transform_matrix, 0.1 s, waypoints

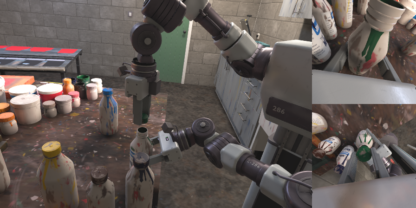R 493 -286 202, 0 0 -100, -90 -43 0, 37. L 506 -291 71, 76 -51 -39, -56 -83 0, 68. Camera 792 103 497, -60 -67 -44, -77 64 7
right matrix: 0.428 -0.904 0.000 0.493 -0.904 -0.428 0.004 -0.286 -0.003 -0.001 -1.000 0.202; gripper: 0.037
left matrix: 0.326 -0.556 0.764 0.506 -0.220 -0.831 -0.511 -0.291 0.919 -0.001 -0.393 0.071; gripper: 0.068

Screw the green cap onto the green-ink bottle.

right matrix: 0.429 -0.904 0.000 0.492 -0.904 -0.428 0.006 -0.281 -0.005 -0.002 -1.000 0.182; gripper: 0.025
left matrix: 0.324 -0.556 0.765 0.506 -0.218 -0.831 -0.512 -0.291 0.921 -0.001 -0.390 0.071; gripper: 0.055
